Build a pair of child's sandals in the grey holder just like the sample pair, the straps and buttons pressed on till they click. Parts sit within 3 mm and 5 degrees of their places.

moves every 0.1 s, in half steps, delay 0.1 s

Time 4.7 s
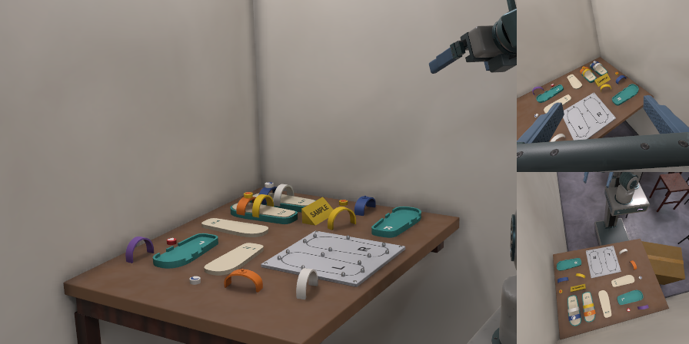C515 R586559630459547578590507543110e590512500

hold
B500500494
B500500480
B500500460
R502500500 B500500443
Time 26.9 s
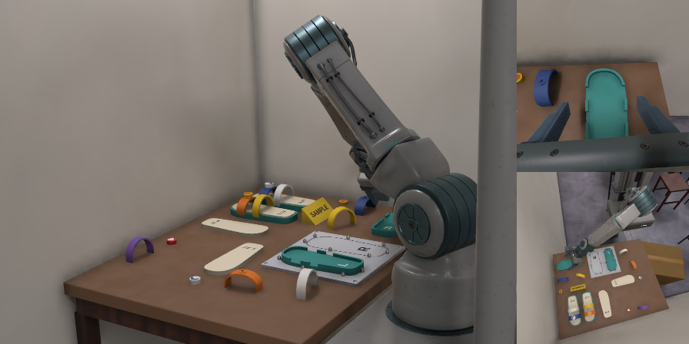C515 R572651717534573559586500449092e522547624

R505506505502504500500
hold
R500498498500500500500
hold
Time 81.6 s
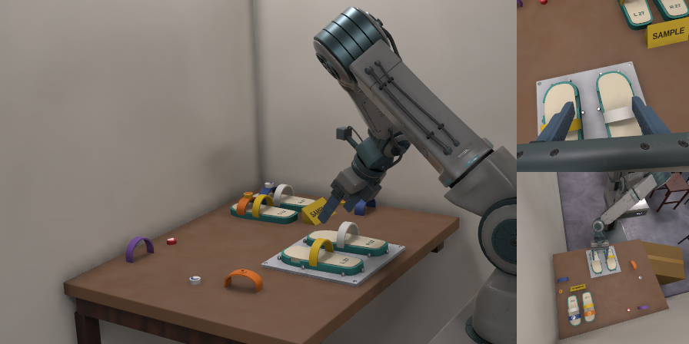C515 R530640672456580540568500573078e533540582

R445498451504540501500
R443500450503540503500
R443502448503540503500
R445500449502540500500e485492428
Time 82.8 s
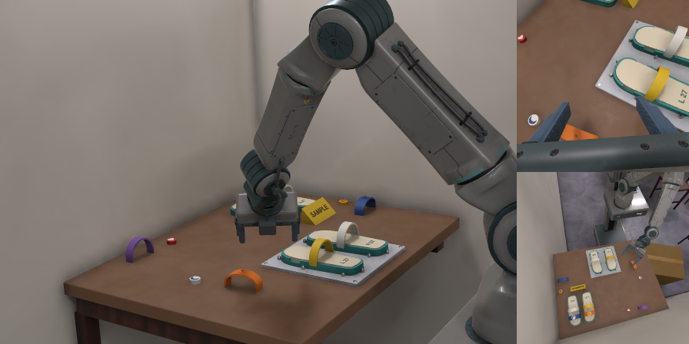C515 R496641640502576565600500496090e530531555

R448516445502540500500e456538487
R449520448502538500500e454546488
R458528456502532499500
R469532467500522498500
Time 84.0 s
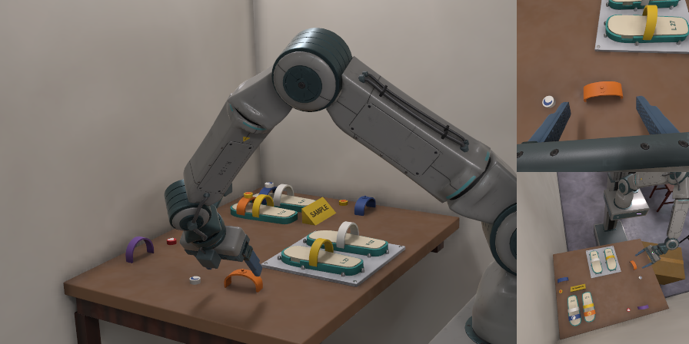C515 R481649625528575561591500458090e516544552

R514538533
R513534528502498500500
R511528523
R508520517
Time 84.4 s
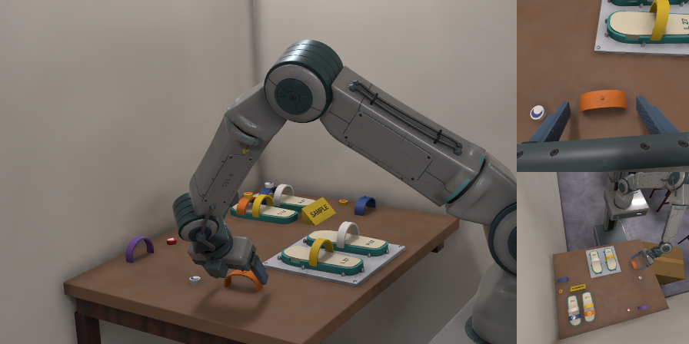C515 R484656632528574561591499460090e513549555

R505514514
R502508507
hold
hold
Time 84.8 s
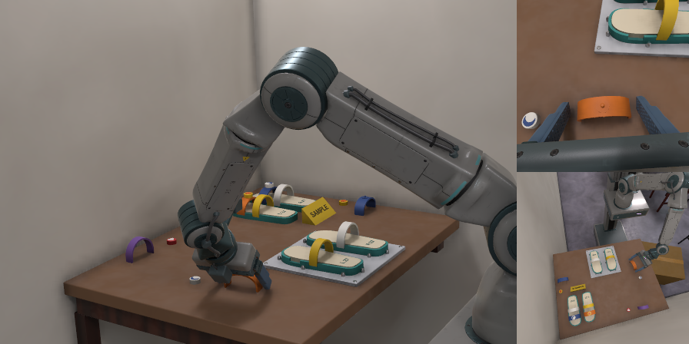C515 R485660634527574562592500460090e512551557

hold
R500498500500500500460
R500500500500500500460
R500500500500500500460
R500500500500500500490
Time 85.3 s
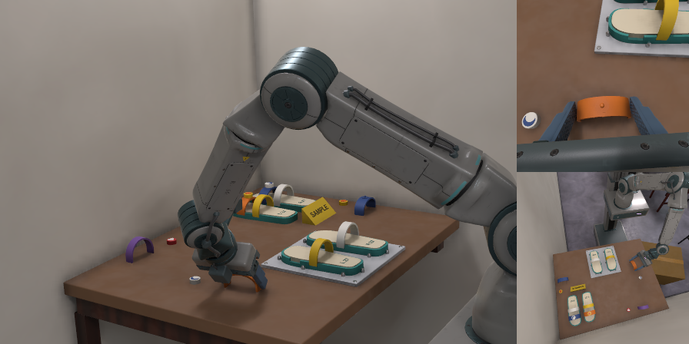C515 R485659634527574562592500460070e512551557

R502500500500500500490
R502500500500500500490
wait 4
R503476503500496500500
R508454508500488502500
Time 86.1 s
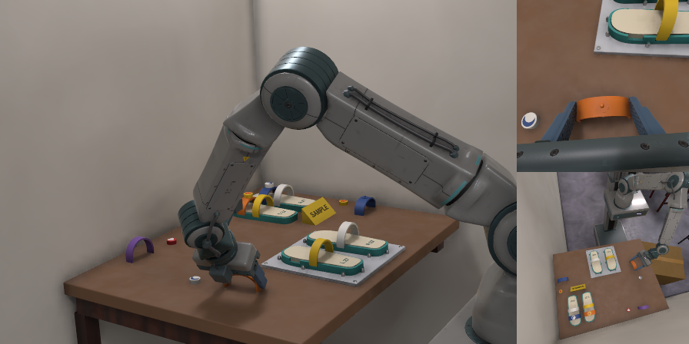C515 R485659634527574562592500460070e512551557

R516446519500476502500
R524458527500468500500
R527470530500462498500
R527478530500460500500
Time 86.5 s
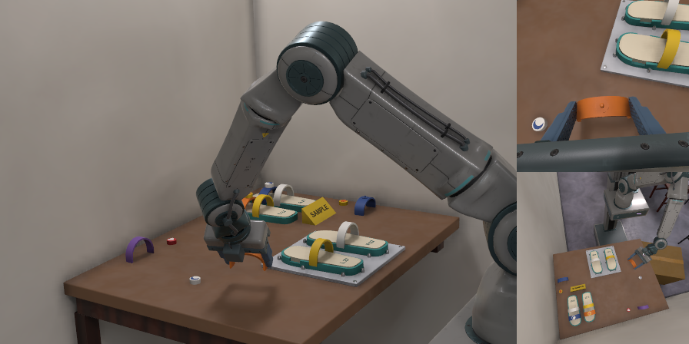C515 R489650639515574565597500477070e519542556

R527484530500460500500e514480479
R528490528500460500500
R526496525500462500500
R527498523500464500500e440560420
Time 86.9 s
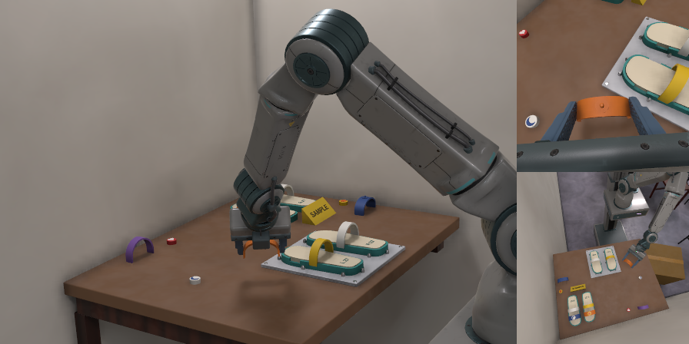C515 R494647644496574567600500506070e522538552

R527494523500462500500e427586421
R523490524502460500500e438584451
R526492527500460500500e460562496
R526494527500460500500
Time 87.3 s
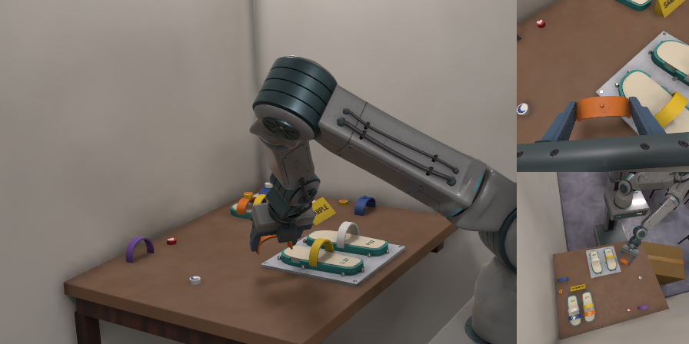C515 R500646649479574564595500532070e510552539

R528496526500460502500
R528498526500460502500
R530502526500460500500
R529504524500458500500e503514575
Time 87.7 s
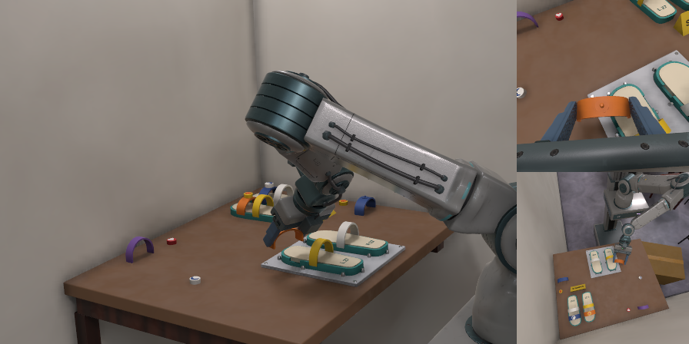C515 R506645655462574555582500557070e507558548

R529506522500458500500e508516581
R529510522500460502500e512516582
R524520519500468502500
R517530513500478500500
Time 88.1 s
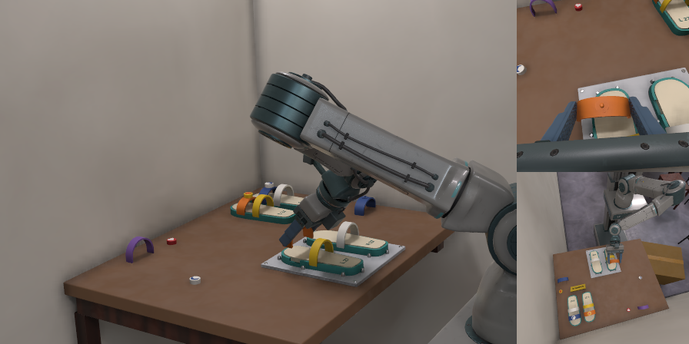C515 R512647659447574542562500578070e508561563

R509526506500488500500
hold
hold
hold
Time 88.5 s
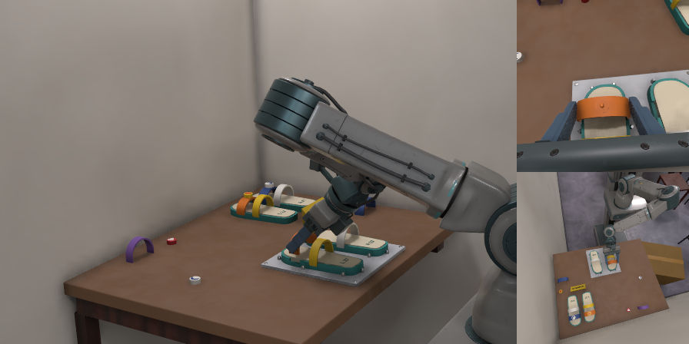C515 R513651661444574538556500583070e509564572

R500506500
R502512500500498500500
R502514500
R500510500
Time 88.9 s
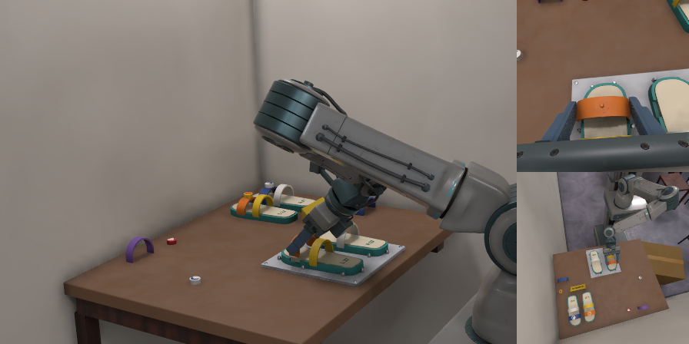C515 R513652661444574537555500583070e509565572

R500510500
R500512500
R500512500
R500510500
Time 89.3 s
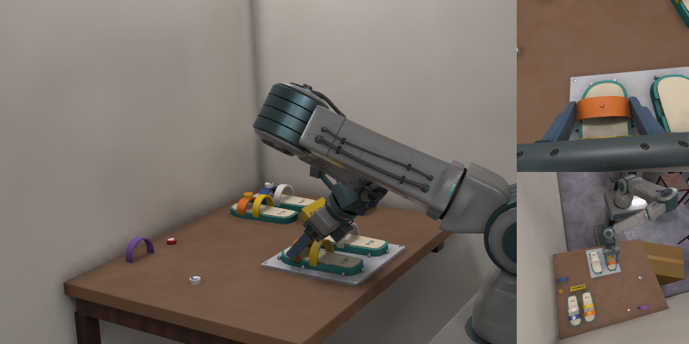C515 R513655661444574537555500583070e509566573

hold
hold
R502512500499500498500e494512499
R502518500497500495500e492514498
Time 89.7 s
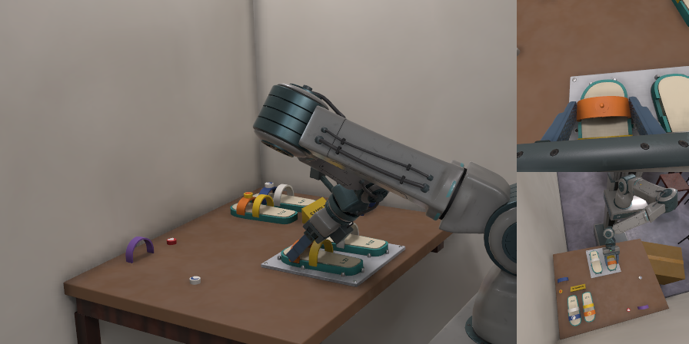C515 R513655661443573537555500583070e509567573

R502526500e492516500
R500530500495500495500e493518502
R500530498e493518502
Re494516500
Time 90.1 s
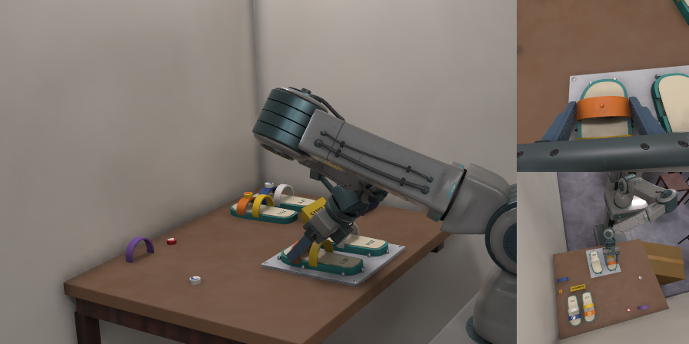C515 R513655661444574537555500583070e508568574

hold
hold
R500516500497500497500
R500504500499500498500
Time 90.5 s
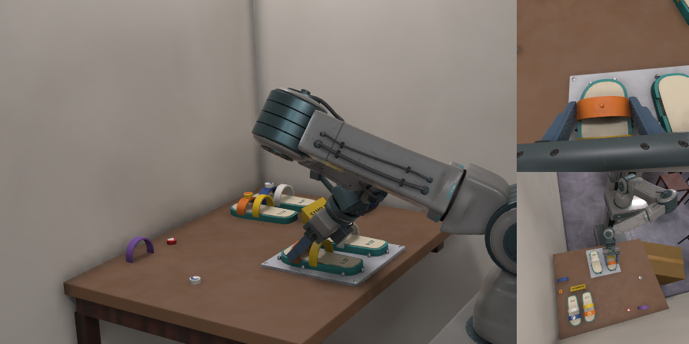C515 R513655661444574537555500583070e508568573

R500498500
R500494500500500500500
R500492500
hold
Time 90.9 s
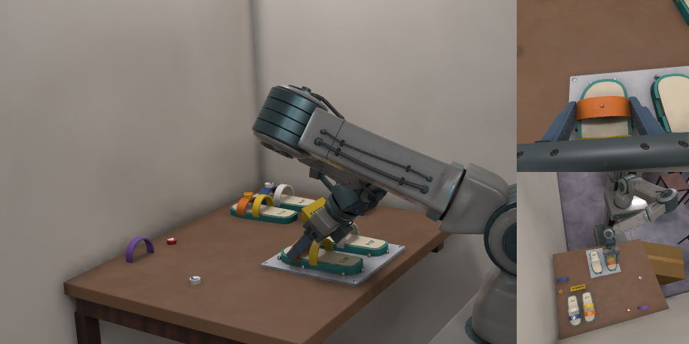C515 R513655661444574537555500583070e508567573

hold
hold
R500504500
R500506500
R500506500
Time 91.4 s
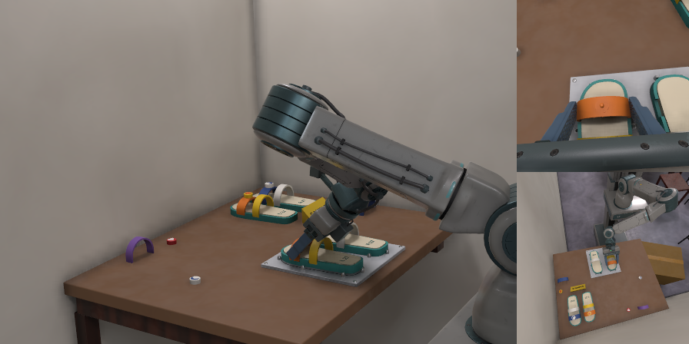C515 R513654661444574537555500583070e509567573

R500504500500500500513
hold
hold
hold
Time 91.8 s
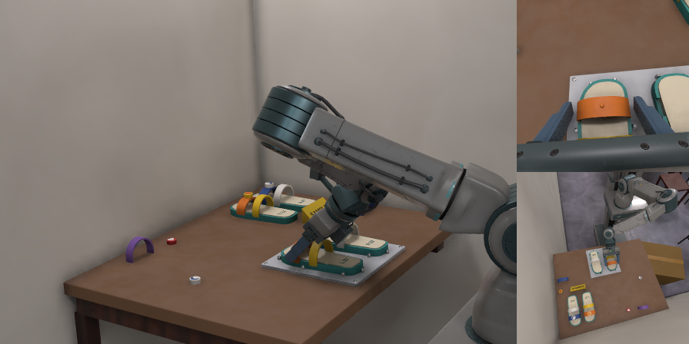C515 R513655661444574537555500583083e508567573

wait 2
R502478500
R503452503e508470486
R512432516500502500500e516462494
R524430535e520466509
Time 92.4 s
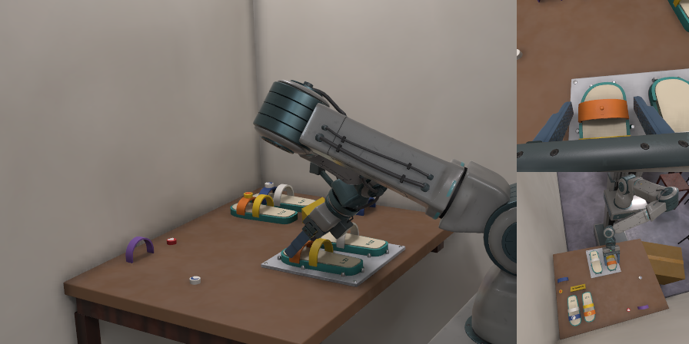C515 R513651661444574537555500583083e509564572

R540446560500502500500e528480542
R554468578501504502500e534500569
R560486588e537514582
R561496590501504502527e539522582
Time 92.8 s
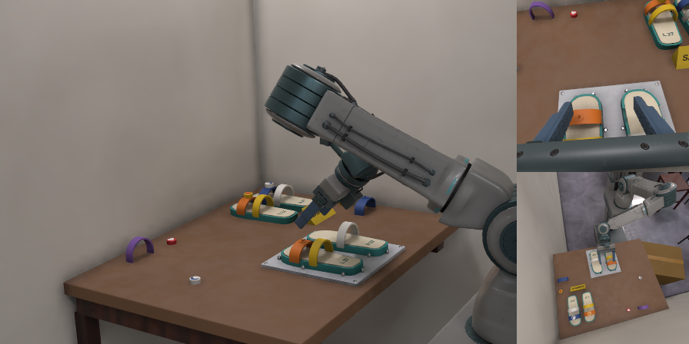C515 R521640672444574538557500582083e515560579

R560500588e541526581
R562500588501504502500e546526578
R562500588503504503500e550528577
R562502588e553530574
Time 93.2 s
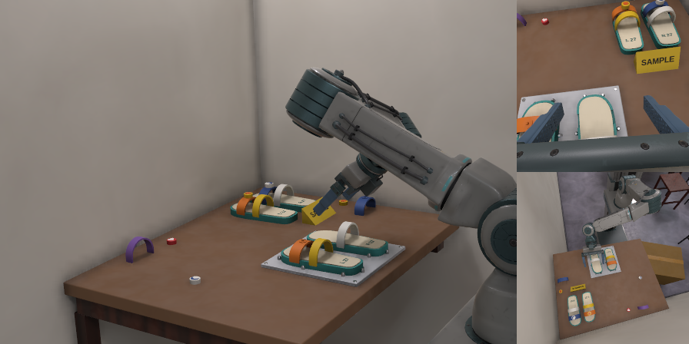C515 R533639690444573540559500581110e523565596

R560504588502504500500e556534570
R560506588502504500500e561536567
R560508588501504502500e568538565
R560510588503504503500e572542564
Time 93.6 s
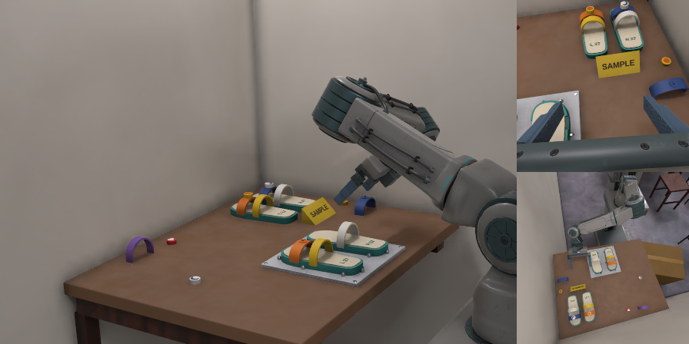C515 R546640708445572542561500580110e535572611

R560516586503504503500e576544559
R556522580501504502500e577548553
R544530563501504502500
R528534542
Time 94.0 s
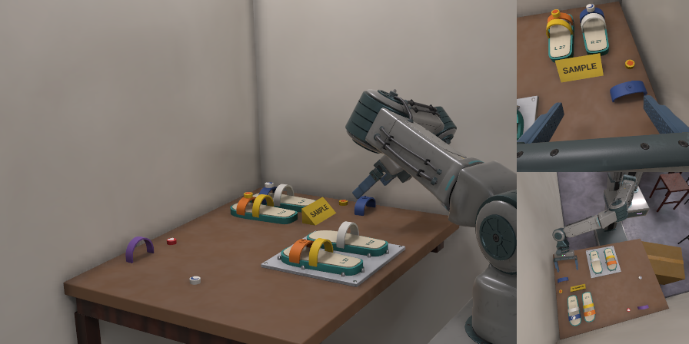C515 R558643726444570544562500578110e551581624

R513522520
hold
hold
hold
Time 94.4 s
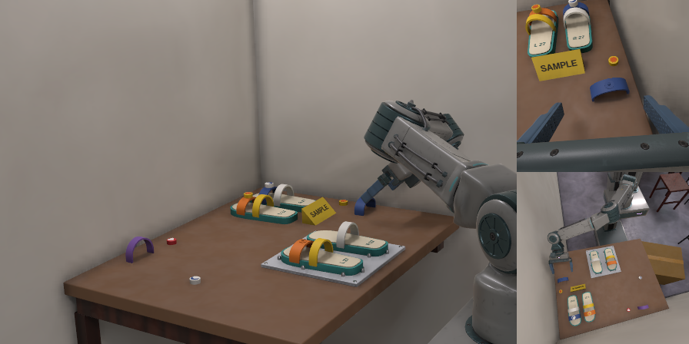C515 R562648731444570545563500577110e558586628

hold
hold
R487512509
R475526518
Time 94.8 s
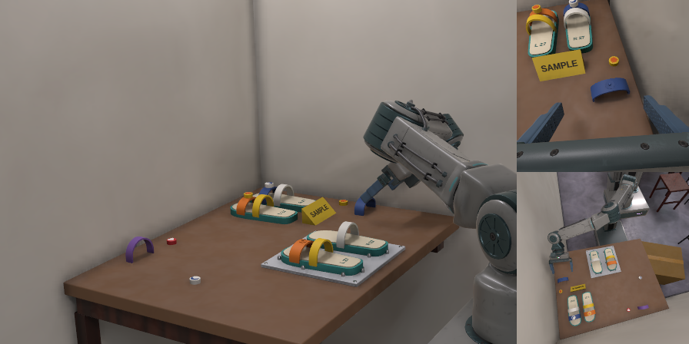C515 R562648731444570545563500577110e558586628

R467538524
R469536525
R474532522502500499500
R477528519
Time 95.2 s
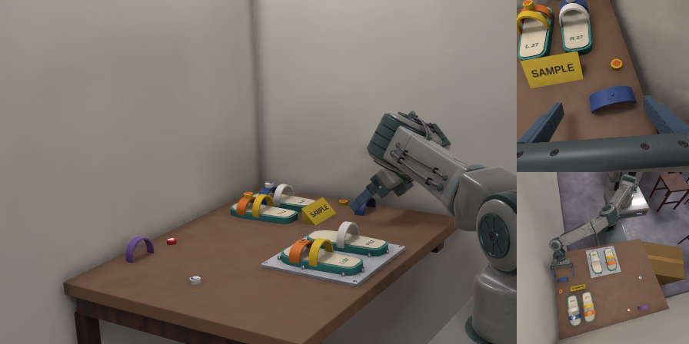C515 R555655736444570545563500578110e559592629

R482522514e505526503
R489514510e503522503
R495506505
hold
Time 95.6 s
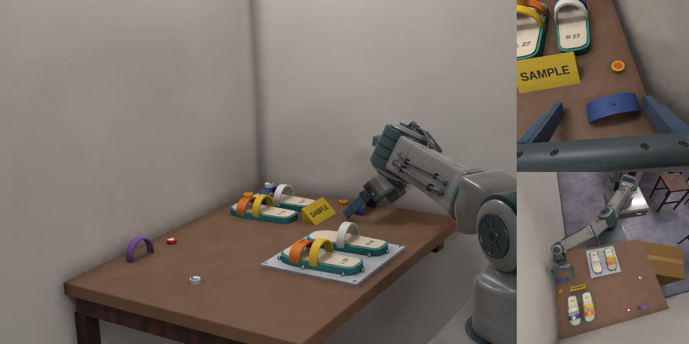C515 R552659739445570546563499578110e561597630

hold
hold
R500498500500500500460
R500500500500500500460
R500500500500500500460
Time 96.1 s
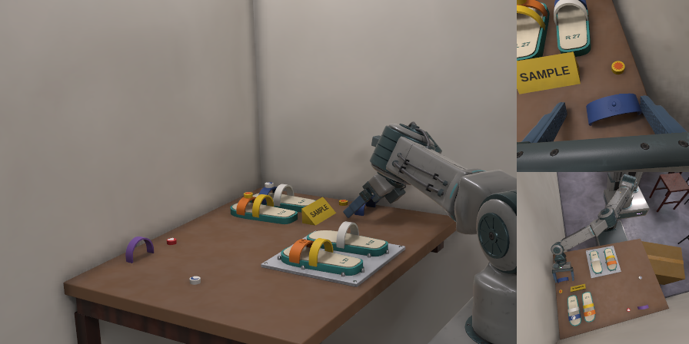C515 R552659739445570546563499578086e561597630

R500500498500500500460
R500500500500500500490
R500500500500500500490
R500500500500500500490
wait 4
R500498485
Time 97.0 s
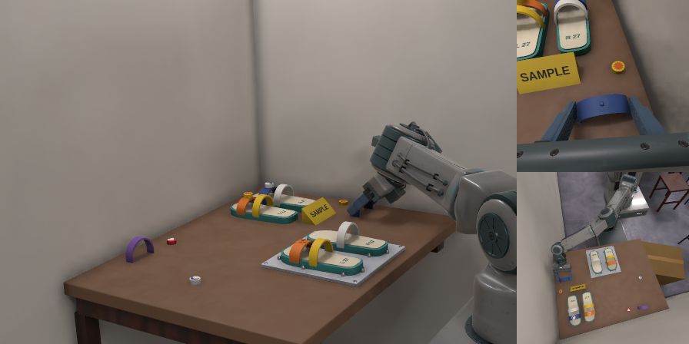C515 R552659739445570546563499578071e561597630

R497498470
R495500462
R496502466
R499502479
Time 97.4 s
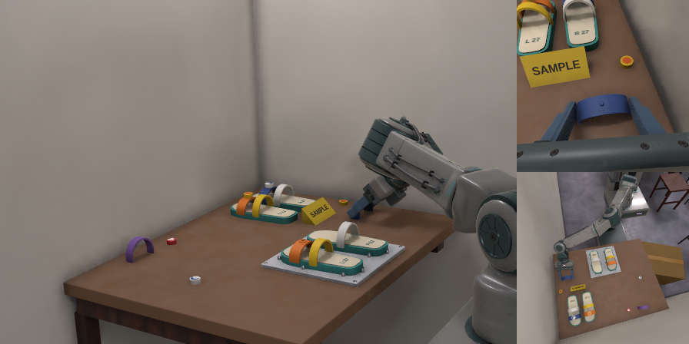C515 R551659733445570546563499577071e555594628

R498500491500498500515
R500500498
hold
hold
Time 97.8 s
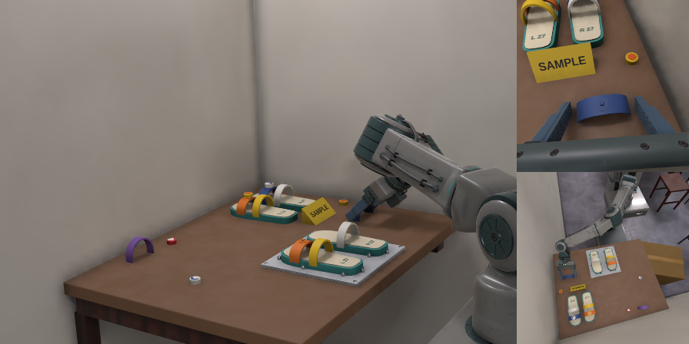C515 R551659731444570545563499578086e553592627

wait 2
R500480500498500501500
R505458497498500501505e500480498
R520444487500496502500e501470496
R538450475500492500500e505466495
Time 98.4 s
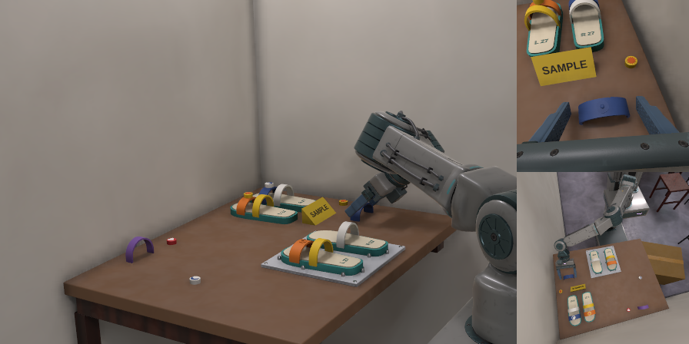C515 R552655731444570545563500578091e553590627

R547466471500490500500e513472499
R542486472500490500500
R523498481
R508500492
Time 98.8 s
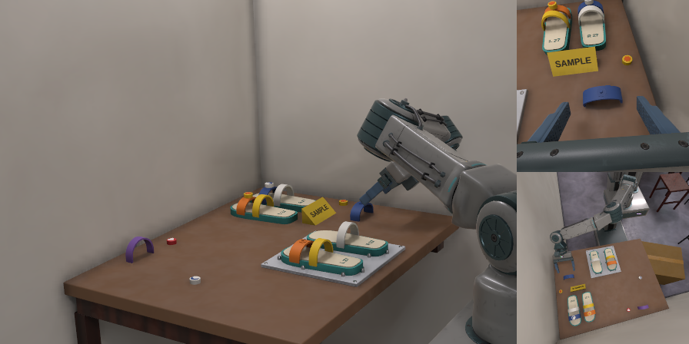C515 R560648726441569542558500582091e555585626

hold
hold
R490514508498498500500
R477528517
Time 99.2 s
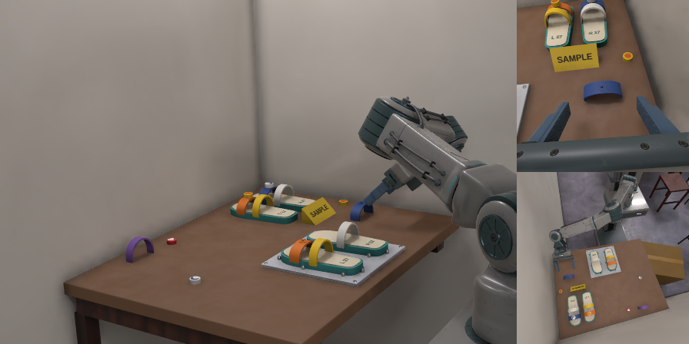C515 R561648725441569541557500582091e555584626

R468538521
R468536521
R470532519
R475528518
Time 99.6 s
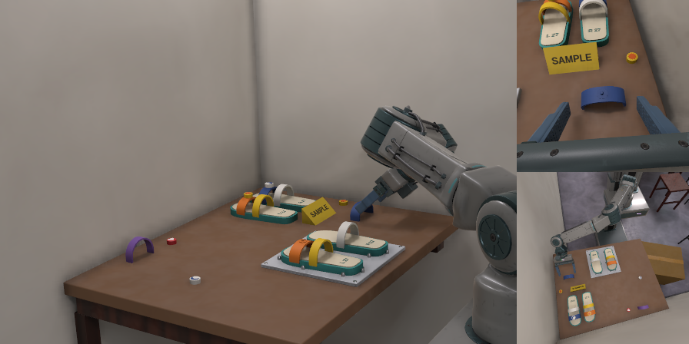C515 R555655728440570540556501583091e556589628

R482520512e500524502
R488514507
hold
hold
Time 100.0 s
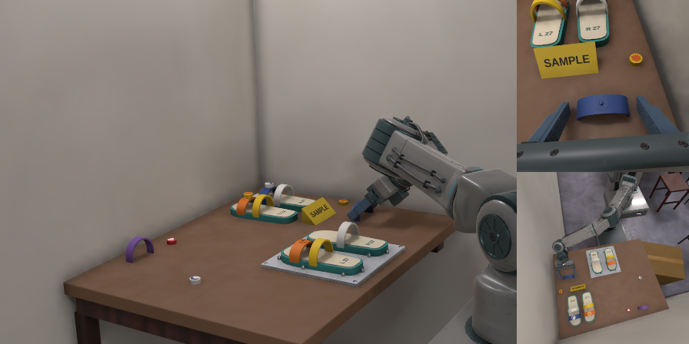C515 R551659731441570540556501583091e557594629

hold
hold
R500500500500498500460
R500500500500498500460
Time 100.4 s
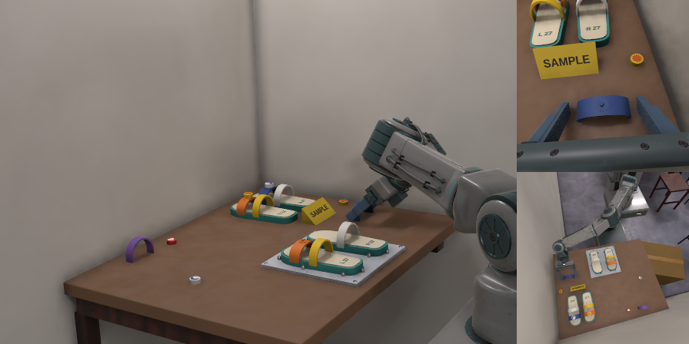C515 R551660731440570540556501583088e557594629

R500500500500500500460
R500500500500500500490
R500500500500500500490
R500500500500500500490
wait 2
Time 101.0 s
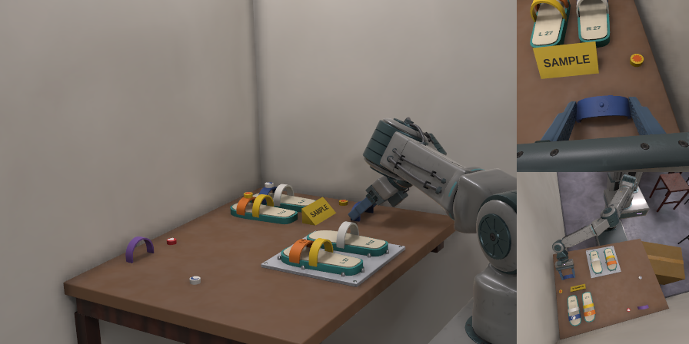C515 R551660731440570540556501583070e557594629

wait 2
R499480496
R495458488502500499500
R484444467
R471446443e434442460
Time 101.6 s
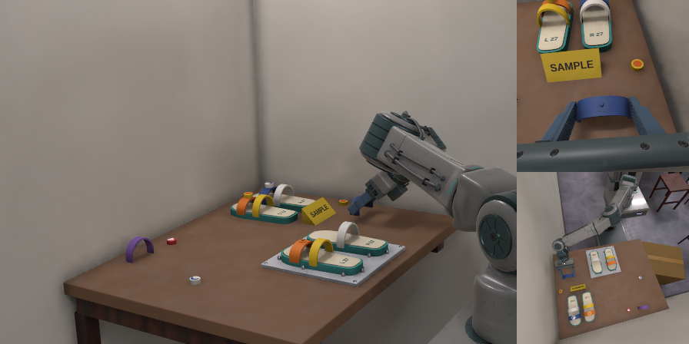C515 R550654730441570540556500583070e556591628

R462458424e422444449
R458470415498498500500e424448443
R457482410e431452441
R457488408e435454438
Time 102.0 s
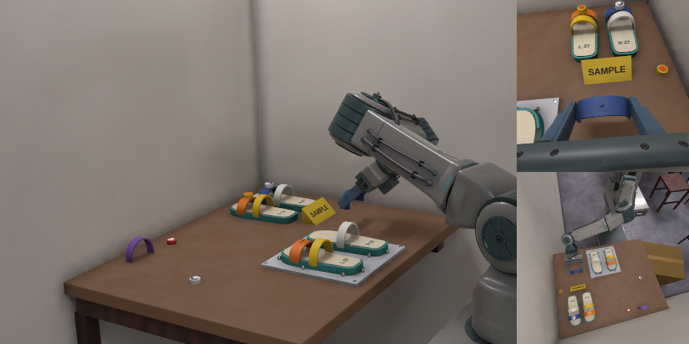C515 R543646714441570540556500583070e541580618

R457496408e438464436
R457498408e442466436
R457504410500498500500e449470435
R460510415e457476441
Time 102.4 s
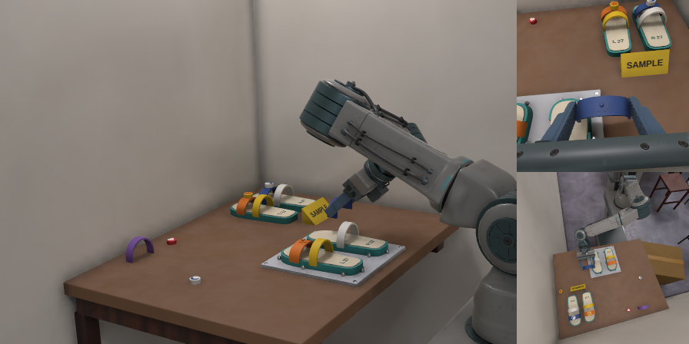C515 R534645696440570540555500583070e528571605

R470526439e469494461
R482534464e482508483
R493526486e491512496
hold
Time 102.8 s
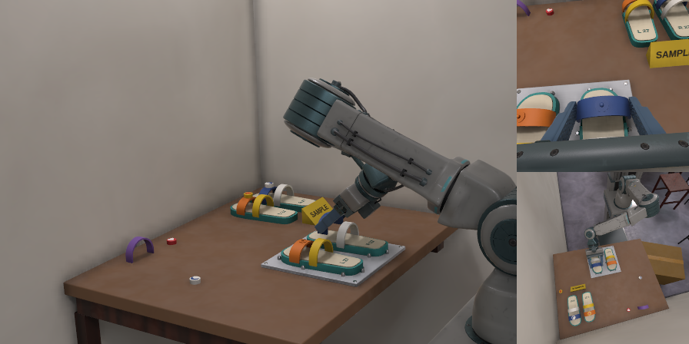C515 R529650685440570540555500584070e521569596

hold
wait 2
R500500500
R500504500
R500510500
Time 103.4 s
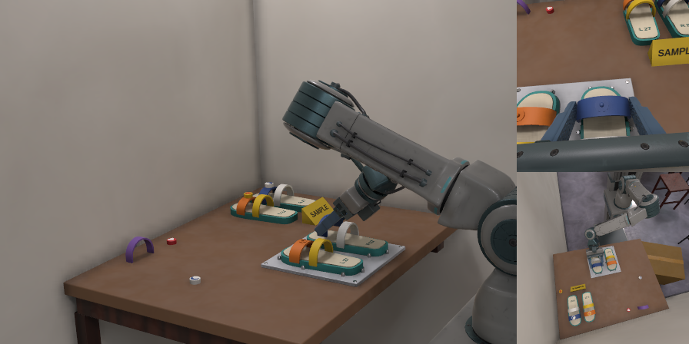C515 R529651684440570540555500584070e521570596

R500514500
R500512500500498500500
R500510500
R500510500
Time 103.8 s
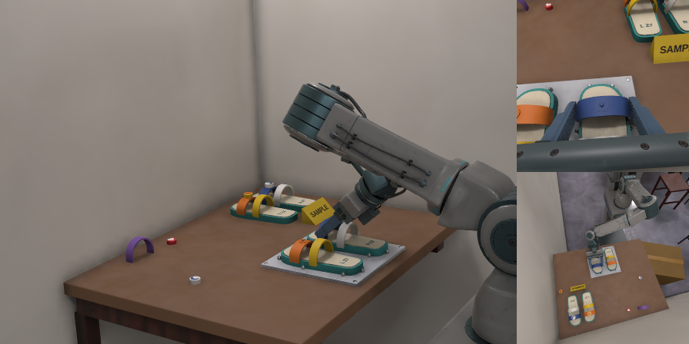C515 R529653684440570539554500584070e521571597

R498512500
R500512500
R500508500
hold
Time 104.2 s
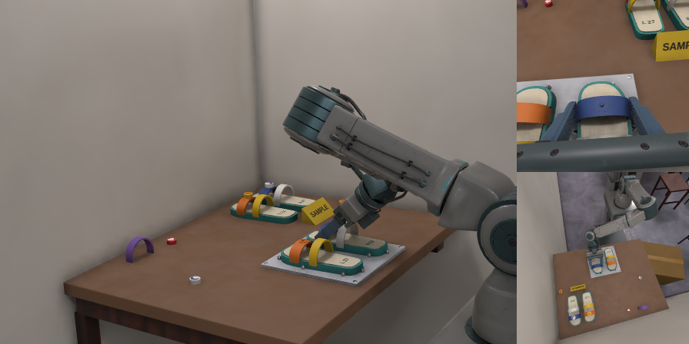C515 R528655684440569539554500584070e521572597

hold
R500512500499500498500
R500518498497500495500
R502526499495500495500
R502532499e493522502
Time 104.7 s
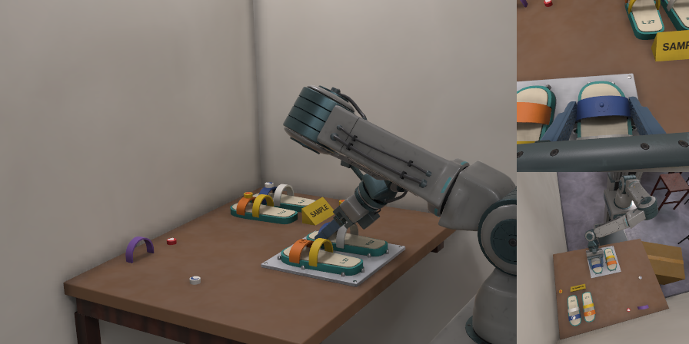C515 R528655684440570539554499584070e521572597

R502532499495500495500
hold
hold
R500518500499502496500
R500504500500500498500
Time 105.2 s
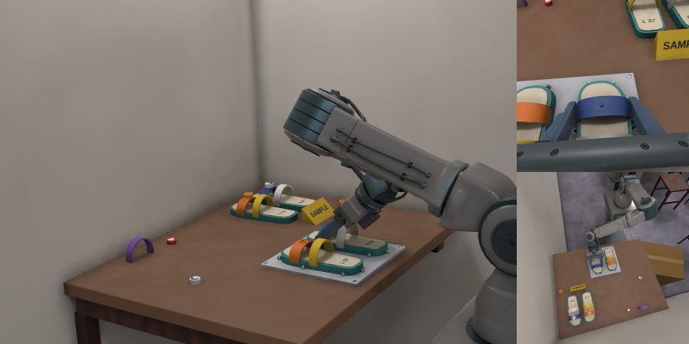C515 R529655684440570539554500584070e521573598

R500498500500500500500
R500494500
R500492500
hold
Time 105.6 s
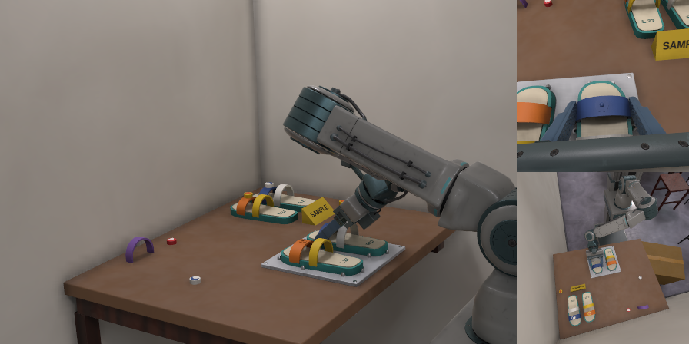C515 R529655684440570539554500584070e521572597

hold
hold
R500502500
R500506500
R500506500
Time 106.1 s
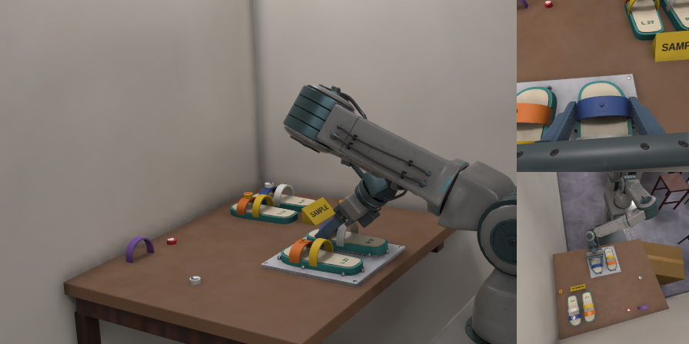C515 R529655684440570539554500584070e521572597

R500504500500500500513
hold
hold
hold
